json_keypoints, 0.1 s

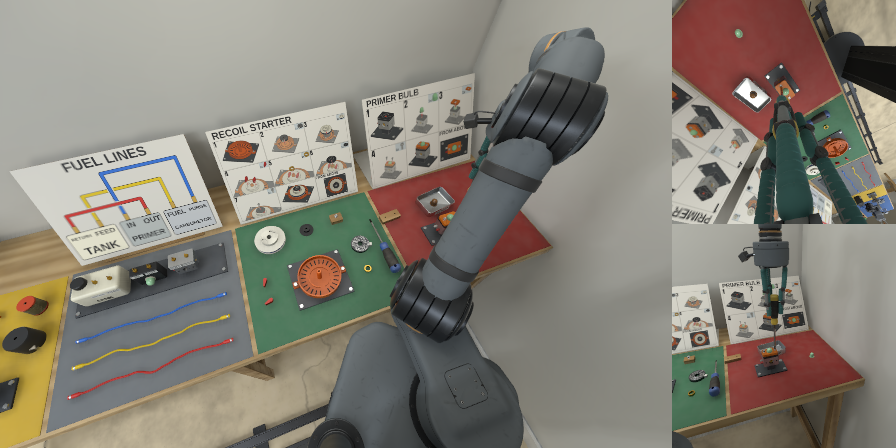R 574 -2 241, -1 1 -100, -70 -72 0, 32. Camera 5 191 772, 51 18 -84, 33 -94 0
{"arm": {"points": [574.9, -3.5, 360.6, 592.4, 16.4, 240.7, 556.0, -21.0, 240.5]}}

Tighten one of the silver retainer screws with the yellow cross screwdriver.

{"arm": {"points": [573.6, -4.2, 358.6, 589.6, 0.5, 238.5, 555.6, -8.4, 238.7]}}
